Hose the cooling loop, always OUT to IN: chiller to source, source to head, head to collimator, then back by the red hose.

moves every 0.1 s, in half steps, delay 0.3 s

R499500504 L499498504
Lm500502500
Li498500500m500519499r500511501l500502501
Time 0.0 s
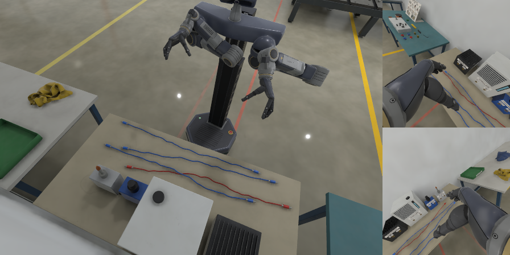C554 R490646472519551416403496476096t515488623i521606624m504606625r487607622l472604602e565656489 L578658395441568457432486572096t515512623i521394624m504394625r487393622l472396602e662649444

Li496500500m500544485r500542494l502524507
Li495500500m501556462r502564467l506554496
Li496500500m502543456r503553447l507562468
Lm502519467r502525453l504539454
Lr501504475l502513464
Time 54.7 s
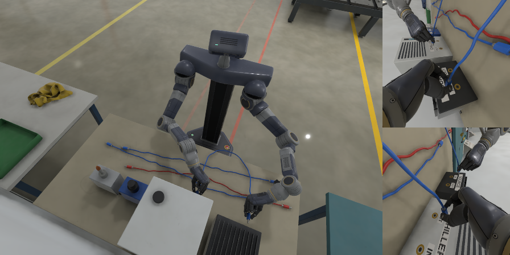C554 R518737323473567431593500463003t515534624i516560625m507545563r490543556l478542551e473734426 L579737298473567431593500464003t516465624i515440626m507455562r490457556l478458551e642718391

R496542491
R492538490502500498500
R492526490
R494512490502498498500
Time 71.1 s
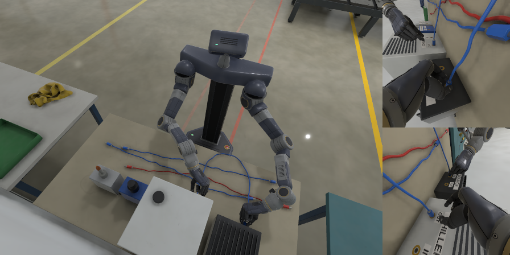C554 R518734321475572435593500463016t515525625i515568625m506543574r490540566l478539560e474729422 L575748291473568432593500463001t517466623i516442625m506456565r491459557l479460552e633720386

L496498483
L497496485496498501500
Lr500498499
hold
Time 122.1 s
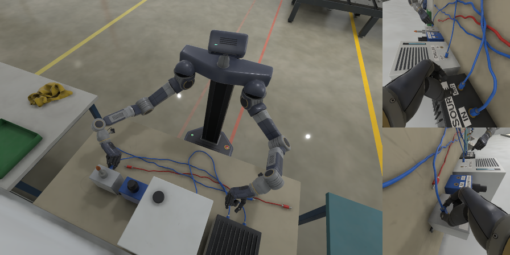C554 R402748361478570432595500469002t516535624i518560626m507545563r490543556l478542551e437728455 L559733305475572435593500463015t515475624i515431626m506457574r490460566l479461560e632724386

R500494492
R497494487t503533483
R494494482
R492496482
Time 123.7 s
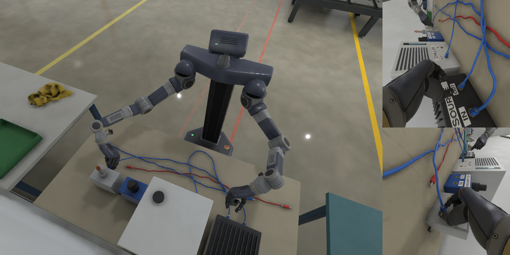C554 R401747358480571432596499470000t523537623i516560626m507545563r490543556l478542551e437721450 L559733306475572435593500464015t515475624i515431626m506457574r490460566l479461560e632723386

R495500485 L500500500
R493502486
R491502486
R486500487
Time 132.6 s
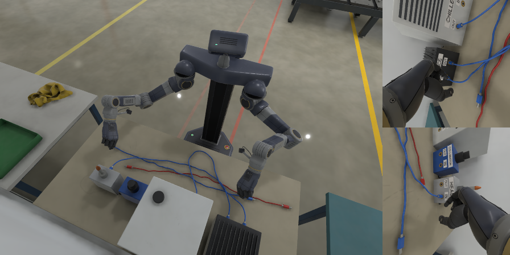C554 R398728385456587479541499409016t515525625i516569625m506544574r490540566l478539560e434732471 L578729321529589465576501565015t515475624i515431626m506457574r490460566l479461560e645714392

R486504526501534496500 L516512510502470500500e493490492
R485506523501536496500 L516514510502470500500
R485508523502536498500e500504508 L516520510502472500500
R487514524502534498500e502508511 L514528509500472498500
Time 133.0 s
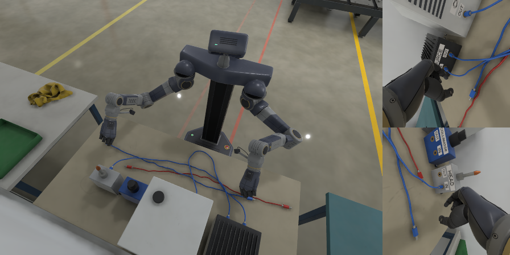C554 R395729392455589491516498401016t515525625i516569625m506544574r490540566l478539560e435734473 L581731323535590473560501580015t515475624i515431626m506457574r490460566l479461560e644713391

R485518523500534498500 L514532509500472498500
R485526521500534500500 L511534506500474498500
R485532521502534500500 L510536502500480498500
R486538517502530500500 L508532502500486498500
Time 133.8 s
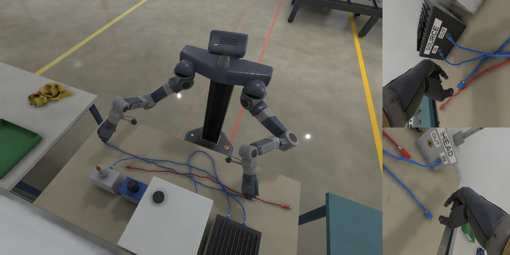C554 R388741401458589515466500406016t515525625i516569625m506544574r490540566l478539560e438741475 L587745326543589488529499596015t515475624i515431626m506457574r490460566l479461560e641718390

R499514504
hold
hold
hold
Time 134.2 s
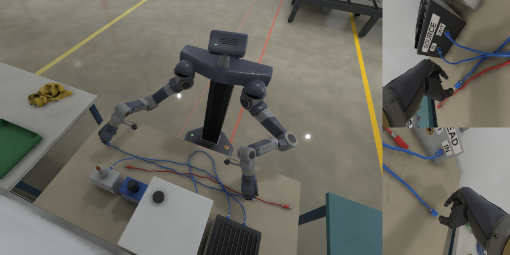C554 R387746402458589518460500408016t515525625i516569625m506544574r490540566l478539560e440744476 L587746326544589488527500596015t515475624i515431626m506457574r490460566l479461560e641720390

R500504502501502504500 L502504500499500494500
R500510502504502511500 L502510500497500487500
R500518502508502518500 L504518501496498483500e490490490
R497524503509502523500 L504524501494498478500
R497528503511502525500 L506528499493498474500
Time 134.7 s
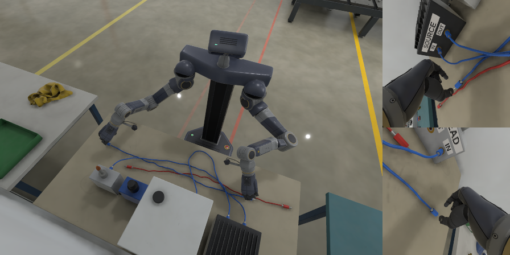C554 R387747402456588519459500409016t515525625i516569625m506544574r490540566l478539560e441745476 L587747326547587487527500596015t515475624i515431626m506457574r490460566l479461560e640719389

R499532504511502525500 L506532501491498474500
R500530502510500521500 L503532503492498478500
R500528502506500518500e510514510 L505530503496498483500
R500524502505500513500e508510510 L505524503497498487500
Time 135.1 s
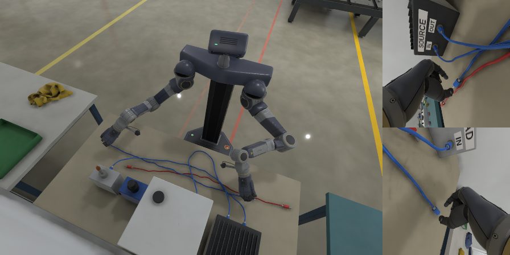C554 R386752403442577527458500409016t515525625i516569625m506544574r490540566l478539560e445749478 L589752325561577484525500597015t515475624i515431626m506457574r490460566l479461560e636718387

R502520502504500509500 L503520503498500491500
R502514502 L503516503499500496500
R502510502502500502500 L502512502498500498500
R500504502500500502500
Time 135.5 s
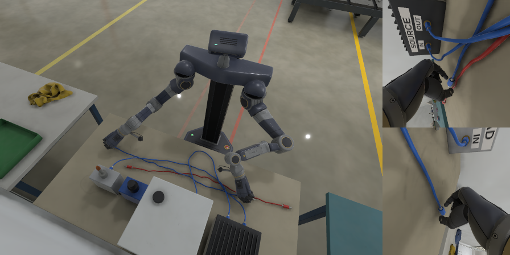C554 R385758403434568531458500409016t515525625i516569625m506544574r490540566l478539560e448752480 L590758326571569483524500597015t515475624i515431626m506457574r490460566l479461560e634720386

Ri499500500
L502502500
Lt502501500
Rt501505500i500496500 Lt502496500i501505500
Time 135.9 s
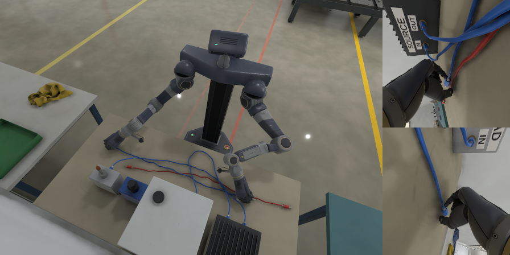C554 R385760403432567531458499409016t514525625i516568625m506544574r490540566l478539560e449753481 L590760326572567482524501597015t514474624i515431625m506457574r490460566l479461560e634721386

Rt501506500i500495500 L498500500t501495500
R500500502 L496500499i500506500
Rt502506500i501494500 Lt501495500i501507500
Rt501506500i501494500 L498500502t501496500i501507500
R502500502i501494500 Lt501495500i501508500
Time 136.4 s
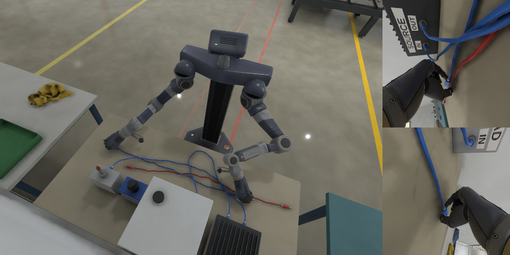C554 R385760403432567531458499409010t514530625i515566626m506544574r490540566l478539560e449753481 L590760325572567482524501597010t514471624i515434626m506457574r490460566l479461560e633721386

Ri501497500 Lt501495500i501503499
Rt502511496i502487496m500500499r500500499l501500499 Lt501494500
Rt503522491i504477490m500500497r500500497l501500497 Lt501493499
Rt504529486i506469485 Lt501494499
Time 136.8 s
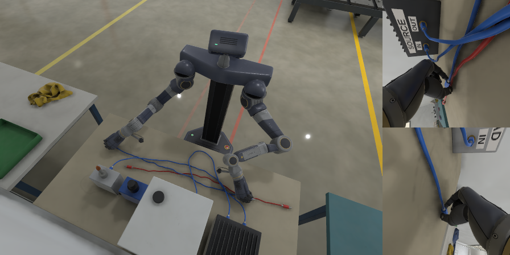C554 R385760403432567531458499409006t514533625i515563626m506544574r490540566l478539560e449753481 L589760325572567482524501597007t514469625i515437627m506457574r490460566l479461560e633721385

Rt504529487i506471486m500500497r500500497 Lt501494500
R502494500i505473488m500500497r500500497l501500498 L500496502t500498499i500502499
R502486500m500500497l501500498 L502488502t502488496i502513496m500500498r500500499l500500499
R502468502t503526489i505476490m500500497r500500497l500500498 L502468502t503477490i504524491m500500497r500500497l501500497
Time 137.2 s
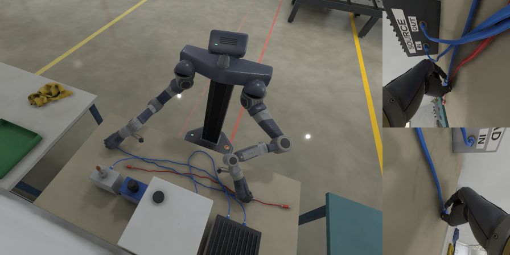C554 R385760403432567531458499409003t515535624i516560625m506544571r490540563l479539557e449753481 L589760325572567482524501597001t515463625i515438626m506457574r490460566l479461560e633721385

R501448504t501518494i502484494m500500497r500500497l500500498 L505448505t502482493i503519493m500500497e506470493
R504428511500498498500t500514496i502488496m500500497l500500498 L506428511502502500500t501492497i501508497m500500497r500500497
R508414518500496498500m500500497r500501497l500501498 L508414518502504502500m500500497r500500497l501500497
R513408534499494496500m500500497l500501498 L514408532501508504500m500500497
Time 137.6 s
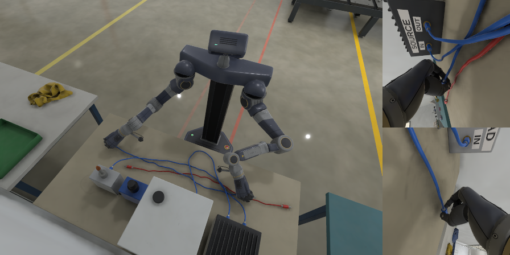C554 R385754403432567531458499409003t516534624i515560625m506544568r490540560l479540555e446751480 L590754326572567482524500597000t516456622i517446623m506457572r490460564l479461557e634717385

R518410549498490491500t500516494i502486495m500500497e472468516 L520408547503514507500t501492497m500500497r500500497e541462519
R528426569496484489500t501519493i503483494m500501498r500501499l500501499e482482537 L526424567504520509500t501490496i502509497m500500497r500500497l500500498e556472537
R537446586497480487500t501522491i503481492l500501499e495498550 L527446584506524511500t501488495i502512496m500500497l500500498e562494552
R540464582497474485500t502525490i504478491r500501499 L512466585508528512500t499502502i499497502m500500507r500500506l499500505e553508550
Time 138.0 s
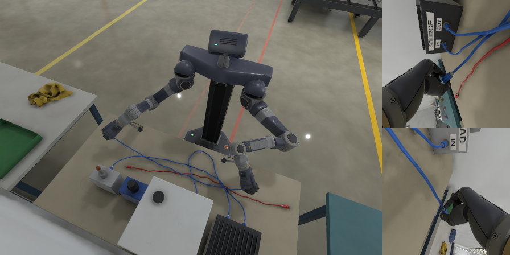C554 R388735410433570527463500407004t515534625i516560625m507544564r490541557l478541552e440744481 L592734332568570478531500595000t516456623i517446623m506456568r490460561l480461555e640709387

R539478566497470485500t502527488i505475489r499501499 L493480578508532512500t500501502i499499502l500500506e536514543
R535490544499468485500t502529487i505473488r499502499 L470490565508534512500i500501501e519516527
R532496523501466486500 L450494553510534510500i500504500
R527500508501468488500 L443500539509532508500t501494498i501507498
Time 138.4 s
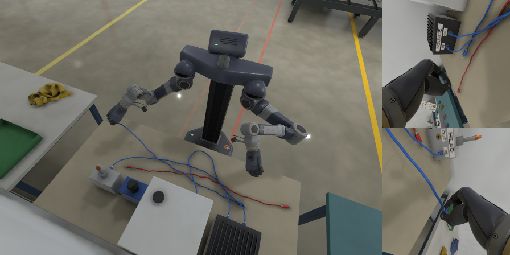C554 R397726426436576512482500402003t515535624i516560625m507545563r490542556l478542551e441745491 L594726349556576467551500586000t515458624i516444625m506457572r491460564l479461557e652710398

R514500501500482492500 L463502521505518505500t502482493i503517493m500500497r500499498l500500498
Rt502526489i504475489m500500499 Lt502477490i504521490r500500497
Rt500518493i502482493 Lt501486495i502512495m500500497l501500497
Rt500513496i502487496 Lt501497498i501502499m500500497r500500497l501499497
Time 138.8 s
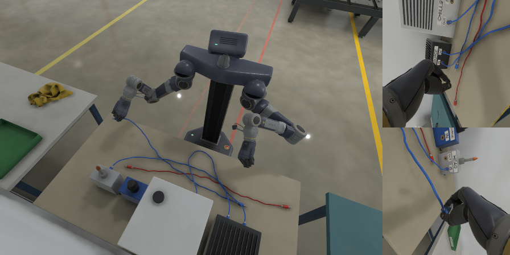C554 R402726428441581499503501400003t515535624i516560625m507545563r490543556l478542551e442745494 L584726357544581461568499573000t515457624i516447625m506456574r490460565l479461559e651712397

R502498502i502487496 L502498502500500500500m500500497r500500497
R497500503 L496500501t501499499i501501500l500500499
R491504504499502504500t500514495 L486502497500498500500t500506500i499495500m500500501r500500501l500500501
R480512506501504506500 L477506493500496500500t500515500i498487500m500500504r499499503l500501503
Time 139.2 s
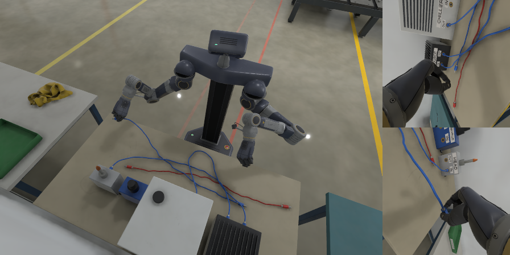C554 R402726428442581499503501400004t515534624i516561625m507545562r490543556l478542551e441745494 L584725357544581461568499574000t515457624i517446625m506456570r491460562l479460555e651712397

R470516508500504508500 L468508489500494500500t500518500i498485500m500500505r499500504l500501503
R457520511500506510500 L454512484500492502500m500501503r499500503
R444526514499508512500 L441518479500492502500t500507500m500500502r500500502l500500502
R435528517499508514500 L433522477500490502500t500502500
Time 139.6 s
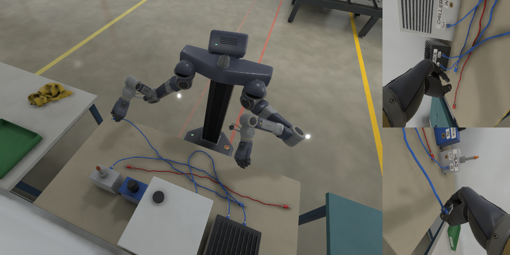C554 R398728429438579501500501400004t515534624i515561625m507545562r490543556l478542551e443747495 L579727356545581463566498575008t515469624i516436626m506456572r490459564l479461557e646711392

R433528518499510512500 L434524475501488504500r500500501
R431524518499510512500t500515495i503485495 L436524476501490506500t500499500
R431522518500508510500t500518493i503482493 L438526476501490506500e435502472
R430520520500508508500t500521492i503479492 L437526478503490507500e440500475
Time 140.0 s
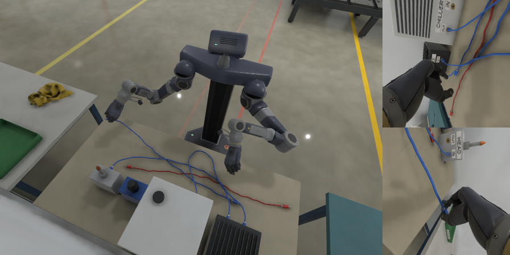C554 R384734432432573505493501400004t515535624i515561626m507545562r490543556l478542551e447751497 L565732351546582467559499580017t515476624i515430626m506456574r490460566l479461559e631711382

R431518518498508508500t501523490i504477490 L439526479503490507500
R429518517499508506500t502526489i505474489 L441528477503490507500
R429516517499508504500t502528488i505472487e485484501 L443530478502490509500
R435514515499506504500e484482501 L451528481502492509500t500500501
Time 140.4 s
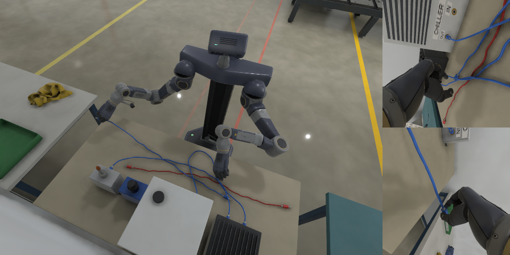C554 R367739436428569510487500401003t515535624i515560625m507545562r490543556l478542551e447751497 L550738345545585472553500585016t515475624i515430626m506456574r490460566l479461559e617712376

R450510514501504504500 L462522486503494507500
R465506509500504502500i504472487 L472516488503494505500
R474500507t503526489i503474488 L481510492501496504500
R483500504t502518493i502482493 L489508496501498504500
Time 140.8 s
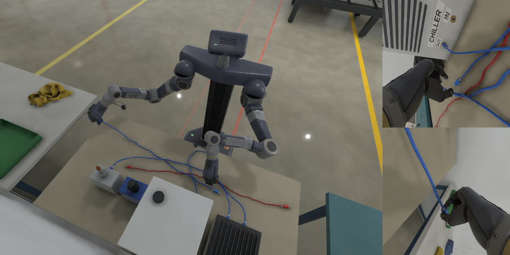C554 R353742439427567514482500402003t514535624i517560625m507545562r490543556l478542551e444747497 L539744341542588478547500588017t515475624i515430626m506456574r490460566l479461559e607714374

R489500504t501513496i501487496 L492506498
R495498503500502502500t502513496 L496502499
R500498502
hold
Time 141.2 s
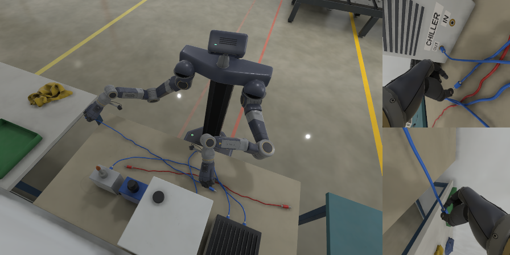C554 R348743440427567514481500402003t514535624i517560625m507545562r490543556l478542551e442746497 L535746340541589480545500589016t515475625i515430626m506456574r490460566l479461559e603715374

hold
L502498500500498500500
hold
R504496501
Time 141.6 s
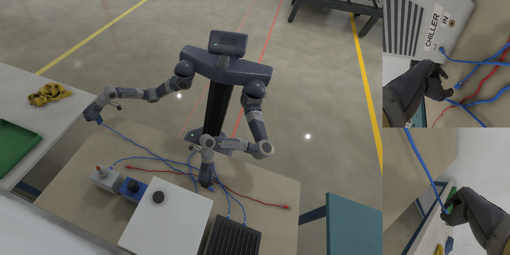C554 R348743440427567515480500402004t515534624i515560626m507545562r490543556l478542551e442746497 L535746340541589480545500589016t515475625i515430626m506456574r490460566l479461559e603715374

hold
hold
hold
hold
hold
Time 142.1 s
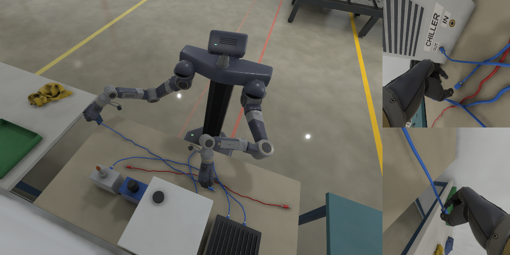C554 R348743440427567515480500402004t515534624i515560626m507545562r490543556l478542551e442746497 L534746339541589480544500590016t515475625i515430626m506456574r490460566l479461559e603715374

L504504501497502495500
L506512499494502490500
L508518500491502484500
L508522500488502479500
L508528500487502477500
L508532500489502477500
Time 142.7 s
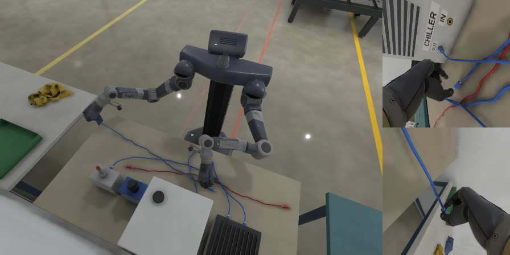C554 R348743440427567515480500402004t515534624i515560626m507545562r490543556l478542551e442746497 L536749339547585476545500589016t515475625i515430626m506456574r490460566l479461559e602715374

L506532499490502479500e478498499
L506530499491500484500
L504526501492500488500
L503522503495500493500
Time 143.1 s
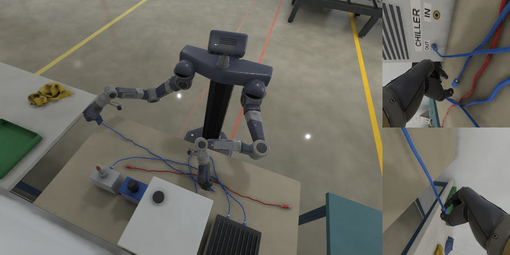C554 R348743440427567515480500402004t515534624i515560626m507545562r490543556l478542551e442746497 L537755338560573468547500588016t515475625i515430626m506456574r490460566l479461559e597715374

L503516503497500495500
L502510502
hold
L502502500
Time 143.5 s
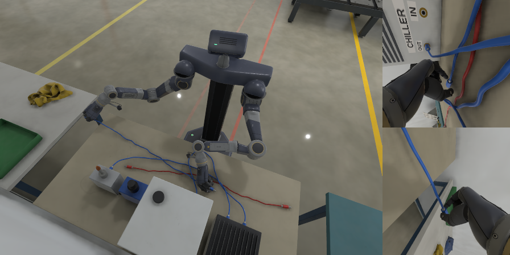C554 R348743440427567515480500402004t515534624i515560626m507545562r490543556l478542551e443746497 L538760338565567465547501588016t515475625i515430626m506456574r490460566l479461559e595717374

hold
Lt502499500i500501500
hold
Lt501494500i500505500
Li500506500
L504500501t501493500
Lt501494500i501507500
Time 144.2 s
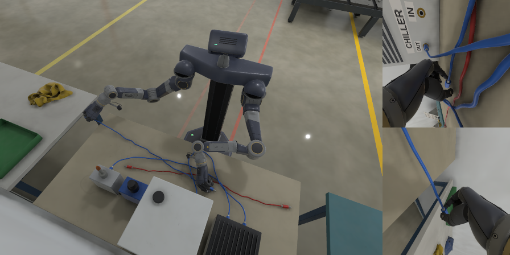C554 R348743441427567515480500402004t515534624i515560626m507545562r490543556l478542551e443746497 L538760338565567465547501588016t514475625i515431626m507456574r490460566l479461559e594717374

Lt501494500i501507500
Lt501494499i501508499
Lt501497499i501505499
Lt502487496i503515495m500500498r500500499l500500499
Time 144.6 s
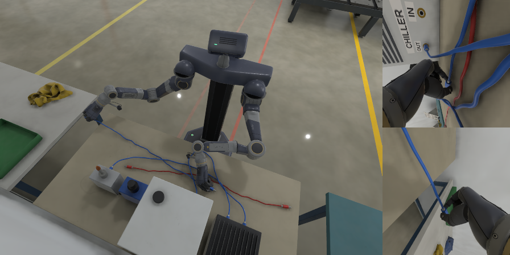C554 R348743440427567515480500402004t515534624i515560626m507545562r490543556l478542551e443746497 L538760338565567465547501588006t514468625i515436627m507456574r490460566l479461559e595717374

Lt503477491i505525490m500500497r500500497l501500497
Lt504470486i506532485
Lm500500497r500500497
Lt506473488m500500497r500500497l501499497
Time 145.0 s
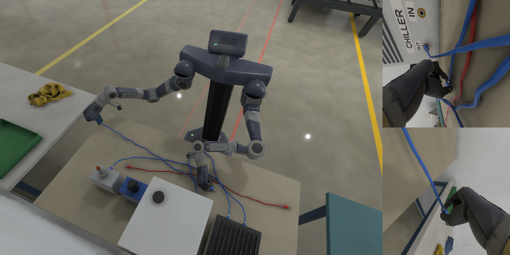C554 R348743440427567515480500402004t515534624i515560626m507545562r490543556l478542551e443746497 L538759338565567465546501589003t515466625i518439626m507456573r490460565l479461558e595717374

Lt506480491i502521489m500500497
Lm500500497r500500497
Li503518490m500500497r500499497l500500498
L504500501t508481492m500500497l500500498
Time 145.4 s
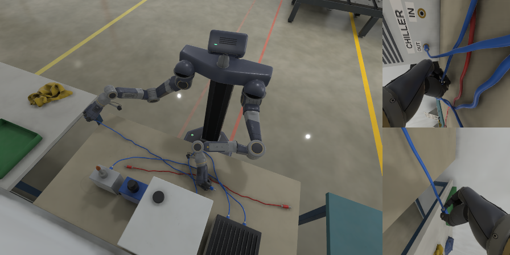C554 R348743440427567515480500402004t515534624i515560626m507545562r490543556l478542551e443746497 L537760338565567465547501588000t510455620i518451622m507456569r490460561l479460555e594717374

Li503519490m500500497r500499497l500500498
Lm500500497l500499498
Rt500514495 Lm500499498r500499498
R504496501 L504496501i503520489m500499498
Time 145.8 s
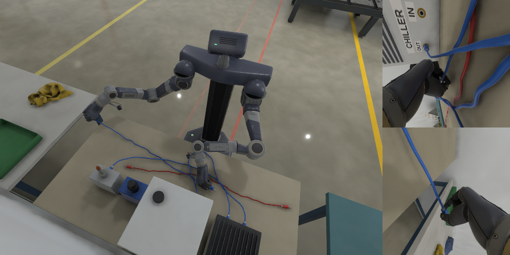C554 R348743441427567515480500402004t515534624i515560626m507545562r490543556l478542551e443746497 L538760338565567465547501588000t509454620i518451622m507456565r490459558l479460553e595717374

R504492501 L504488501t508481491r500499499l500499499
R502486502 L503470503t508484493i502517491r499499499
R502478502500498500500 L503450505500502500500t508495499i500503499
R503470503500498498500 L504430509t507495499i500502500r500499499e506462491
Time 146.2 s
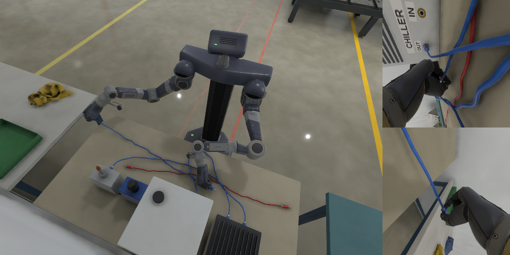C554 R348743440427567515480500402004t514535624i515561626m507545562r490543556l478542551e442746497 L538759338565567465547500588000t509450619i519457620m507455563r490458556l478459551e595717374

R505464505500496498500 L509418516502504502500t508493498i501504498r500499500
R505458507499494496500 L514412532503506503500i501505497
R506456511499490494500 L520412547505508505500t508491496i501508496e522458494
R507458516500486492500 L527426565505512507500t505490495i498507496e534442495
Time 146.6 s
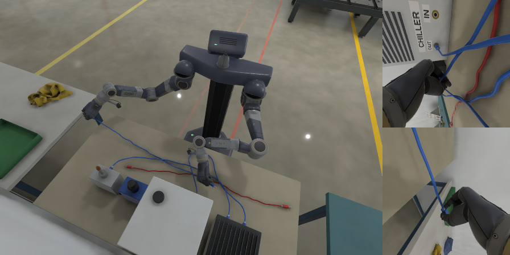C554 R348737441427567513482500402004t515535624i515561626m507545562r490543556l478542551e440742497 L538745340564568464549500587000t509449619i520458620m507455563r490457555l478458550e596710373

R510466519500484490500 L532444580506518510500t506488494i500511494e541430499
R519470516499478485500t501516495i503483494e493482505 L529462592508522510500t508486493i502513492e544426505
R528476512499474485500t500513496i502486495e485472511 L523476593510526510500e541428509
R541482501501470486500t501516495i503483494 L504486577512528511500e533450509
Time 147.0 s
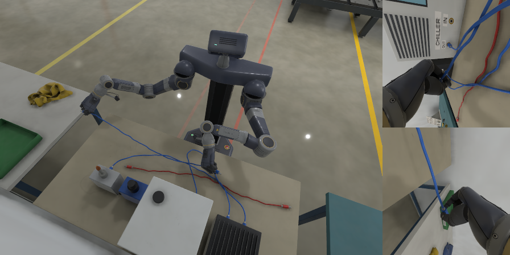C554 R349729443431572506492501400003t515535624i515561626m507545562r490543556l478542551e436736499 L543729354556572460557500582000t509448619i519459620m507455562r490457556l478458550e603698372

R552488495503470486500t501519493i504480492 L485492558512530509500e522478505
R561496484503468486500t501522492i504478491 L469498540512532509500
R566498477503468486500t502524490i504475489 L458500526510534508500
R572502469503468488500t503527488i504473487 L448502513511534506500
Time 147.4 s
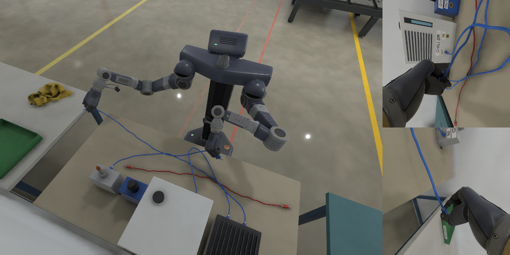C554 R358726443439579493513501401003t515535624i516560626m507545562r490543556l478542551e434732501 L543726370542579455574500567000t509447619i519460619m507455562r490457556l478458550e610687374

R574504461502468490500t503528487i505472486 L441504506509534506500
R575506449502468490500 L434506500509534506500
R574506440502468492500i505473487 L429506495507534506500e489518496
R572504430503468495500t503525489i504476489 L426506490505532505500
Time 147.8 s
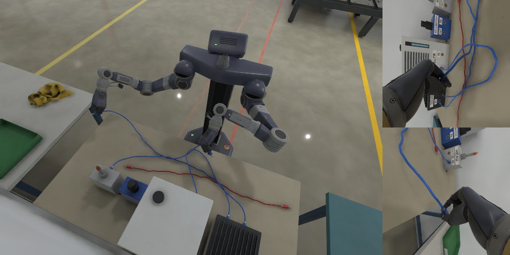C554 R373726436449584481537501407002t514535624i516560625m507545562r490543556l478542551e434733499 L531726374526584452589499546000t509447619i519460619m507455562r490457556l478458550e610691373

R567504425503470497500t502517494i503484494e495498466 L427504486503530503500
R562504419500474498500t502513496i501488496e495498464 L428506482502528502500
R558504418498476500500t503514495i500487495 L429506481498526502500
R559504417496476501500t503514496i500488496 L429506481496526501500
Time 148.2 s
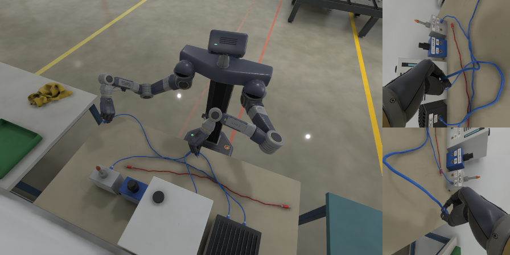C554 R389728420458586471558501419003t513535624i519559625m507545562r490543556l478542551e433733492 L514728371512586451597499523000t509447619i519460619m507455562r490457556l478458550e605695372

R557506416493474503500i501488496 L429506479493528503500
R557508416490474506500 L429508477489528504500e465510501
R556508420488474508500 L429510479485528503500e465506501
R553508425486474509500 L435510480481528504500
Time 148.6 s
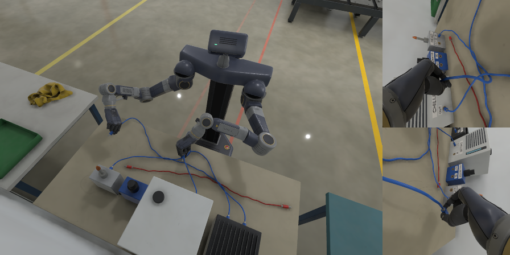C554 R401729401464585462573500431004t514534624i516560625m507545562r490543556l478542551e433734482 L497729367502585448600500503000t509447619i519461619m507455562r490457556l478458550e596697372

R548508430481474510500t503516495i502487496 L439508481478528506500
R546510430481474512500i502487495 L443512480478528506500
R541512431481474512500e513506470 L444514474478526506500
R533514433484480509500t502514496i502488496 L449516471483522504500
